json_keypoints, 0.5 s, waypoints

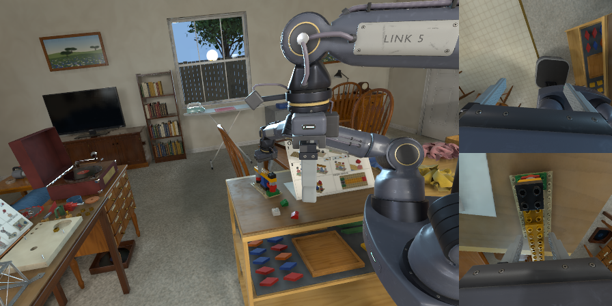R 565 -514 129, 16 -22 -96, 81 59 0, 49. L 353 272 463, 0 0 -100, 0 -100 0, 110. Base. Camera 358 686 661, 29 -90 -33, -96 -27 -11
{"right": {"points": [545.3, -487.7, 244.5, 537.2, -534.7, 129.2, 592.5, -493.9, 129.2]}, "left": {"points": [353.1, 271.8, 582.6, 352.9, 206.8, 462.6, 352.9, 336.8, 462.6]}, "base": [0.0, 0.0, 0.000]}

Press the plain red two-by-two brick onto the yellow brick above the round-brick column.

{"right": {"points": [530.1, -453.8, 316.1, 523.1, -499.4, 200.1, 575.2, -454.6, 199.7]}, "left": {"points": [353.0, 272.0, 582.5, 352.8, 206.9, 462.6, 352.8, 336.9, 462.4]}}
